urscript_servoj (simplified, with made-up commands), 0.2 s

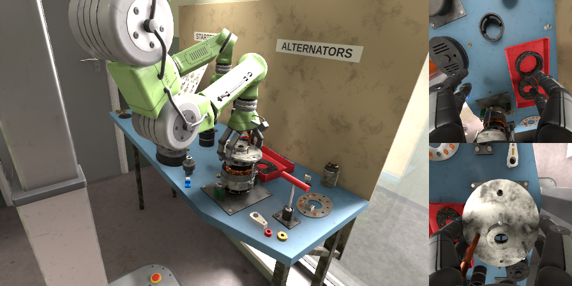R joints -18 -25 37 94 129 137 -33, 367 -99 142, -2 1 -100, -100 0 2, 97, tips 18 -57 147, 18 56 147, -18 56 147, -18 -55 147. L joints -7 -7 40 80 120 148 -73, 474 146 195, 0 0 -100, 94 -34 0, 114, tips 18 65 147, 18 -65 147, -18 -65 147, -18 65 147. Torso joints 843. Base. Camera -97 -591 500, 54 72 -43, 81 -58 4
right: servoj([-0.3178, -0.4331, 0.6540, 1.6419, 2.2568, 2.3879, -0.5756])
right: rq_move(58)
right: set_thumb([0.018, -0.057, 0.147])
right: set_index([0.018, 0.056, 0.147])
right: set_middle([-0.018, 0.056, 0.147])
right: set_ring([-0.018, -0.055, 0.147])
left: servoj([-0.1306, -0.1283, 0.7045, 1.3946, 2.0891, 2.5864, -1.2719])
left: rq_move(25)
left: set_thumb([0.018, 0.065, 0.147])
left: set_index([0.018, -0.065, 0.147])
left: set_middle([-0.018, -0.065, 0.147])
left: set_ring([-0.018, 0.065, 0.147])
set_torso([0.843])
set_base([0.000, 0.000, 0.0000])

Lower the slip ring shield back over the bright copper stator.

right: servoj([-0.3183, -0.4219, 0.6173, 1.6453, 2.2921, 2.3356, -0.5389])
right: rq_move(89)
right: set_thumb([0.018, -0.020, 0.145])
right: set_index([0.019, -0.003, 0.135])
right: set_middle([-0.017, -0.004, 0.134])
right: set_ring([-0.017, 0.002, 0.136])
left: servoj([-0.1305, -0.1290, 0.7042, 1.3957, 2.0895, 2.5859, -1.2715])
left: set_ring([-0.018, 0.064, 0.147])
set_base([0.000, 0.000, -0.0001])
